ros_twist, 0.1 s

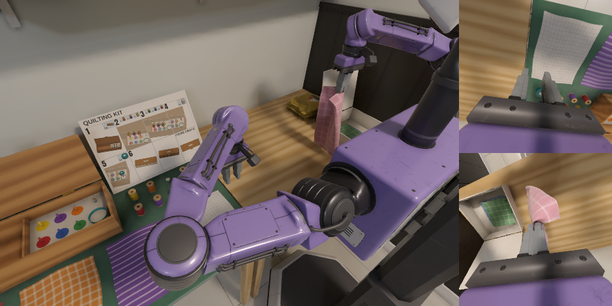R 385 -218 322, 0 1 -100, 13 99 1, 2. L 347 287 180, 0 0 -100, -1 100 0, 29. Base. Camera -65 541 717, 64 -38 -67, -53 -85 -2

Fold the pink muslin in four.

right_twist: {linear: {x: -0.003, y: -0.093, z: -0.011}, angular: {x: 0.02, y: 0.00, z: 0.02}}
right_gripper: {position: 0.000}
left_twist: {linear: {x: 0.000, y: 0.000, z: 0.000}, angular: {x: 0.00, y: 0.00, z: 0.00}}
left_gripper: {position: 0.029}
cmd_vel: {linear: {x: 0.000, y: 0.000}, angular: {z: 0.00}}
